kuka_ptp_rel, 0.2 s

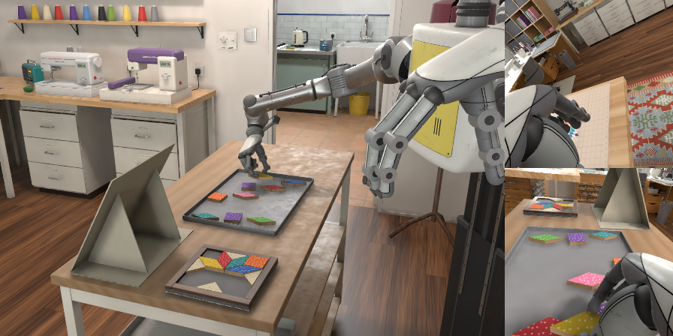R joints 1 72 -12 72 122 -76 -56, 393 -591 50, -31 36 -88, 76 64 -1, 15, tips 16 29 122, 18 72 124, 7 47 73, -11 45 65. L joints -14 81 56 128 91 -96 27, 404 539 482, 0 0 -100, -100 0 0, 104, tips 9 10 133, 25 -112 135, 7 -113 135, -11 -113 131. Torso joints 823. Base. Camera 645 951 651, -13 -93 -35, -99 14 0

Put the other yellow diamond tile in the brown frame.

R: PTP_REL {A1 -2.22, A2 0.98, A3 -1.17, A4 9.75, A5 -0.47, A6 7.96, A7 6.72}
R: GRIP(0.0)
R: SET_index({index_x 0.6, index_y -1.8, index_z -0.8})
